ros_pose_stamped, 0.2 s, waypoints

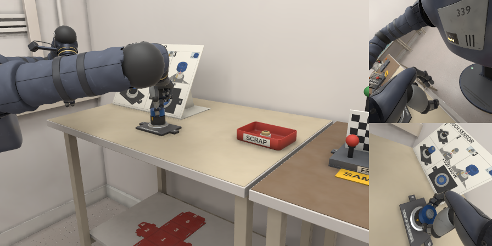R 557 -76 917, -1 0 -100, 59 81 0, 41, tips 14 18 124, 24 75 125, 6 74 125, -10 43 56, -22 41 51. L 295 31 975, 0 -1 -100, 25 97 -1, 39, tips 15 -20 125, 24 -74 126, 6 -74 125, -10 -40 66, -21 -39 60. Base. Camera 30 -1017 1209, 53 79 -30, 82 -57 -3
right_pose: {position: {x: 0.5572, y: -0.0763, z: 0.9174}, orientation: {x: -0.311, y: -0.950, z: 0.001, w: 0.004}}
right_gripper: {position: 0.0413}
right_thumb: {thumb_x: 0.0142, thumb_y: 0.0180, thumb_z: 0.1243}
right_index: {index_x: 0.0238, index_y: 0.0749, index_z: 0.1253}
right_middle: {middle_x: 0.0061, middle_y: 0.0736, middle_z: 0.1253}
right_ring: {ring_x: -0.0102, ring_y: 0.0427, ring_z: 0.0558}
right_little: {little_x: -0.0218, little_y: 0.0415, little_z: 0.0511}
left_pose: {position: {x: 0.2948, y: 0.0315, z: 0.9748}, orientation: {x: 0.126, y: 0.992, z: -0.003, w: 0.000}}
left_gripper: {position: 0.0389}
left_thumb: {thumb_x: 0.0148, thumb_y: -0.0197, thumb_z: 0.1246}
left_index: {index_x: 0.0235, index_y: -0.0736, index_z: 0.1256}
left_middle: {middle_x: 0.0065, middle_y: -0.0736, middle_z: 0.1250}
left_ring: {ring_x: -0.0101, ring_y: -0.0404, ring_z: 0.0661}
left_little: {little_x: -0.0211, little_y: -0.0392, little_z: 0.0596}
base: {forward: 0.0000, left: 0.0000, turn_left: 0.000}

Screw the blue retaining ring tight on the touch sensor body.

right_pose: {position: {x: 0.5568, y: -0.0749, z: 0.9172}, orientation: {x: -0.468, y: -0.884, z: 0.000, w: 0.000}}
right_gripper: {position: 0.0268}
right_thumb: {thumb_x: 0.0192, thumb_y: 0.0450, thumb_z: 0.1173}
right_index: {index_x: 0.0221, index_y: 0.0601, index_z: 0.1224}
right_middle: {middle_x: 0.0058, middle_y: 0.0598, middle_z: 0.1213}
right_ring: {ring_x: -0.0106, ring_y: 0.0421, ring_z: 0.0562}
right_little: {little_x: -0.0214, little_y: 0.0413, little_z: 0.0515}
left_pose: {position: {x: 0.2951, y: 0.0319, z: 0.9746}, orientation: {x: 0.126, y: 0.992, z: -0.003, w: 0.001}}
left_gripper: {position: 0.0388}
left_thumb: {thumb_x: 0.0147, thumb_y: -0.0198, thumb_z: 0.1246}
left_middle: {middle_x: 0.0064, middle_y: -0.0744, middle_z: 0.1256}
left_ring: {ring_x: -0.0102, ring_y: -0.0406, ring_z: 0.0658}
left_little: {little_x: -0.0216, little_y: -0.0392, little_z: 0.0597}
base: {forward: -0.0001, left: 0.0000, turn_left: 0.000}
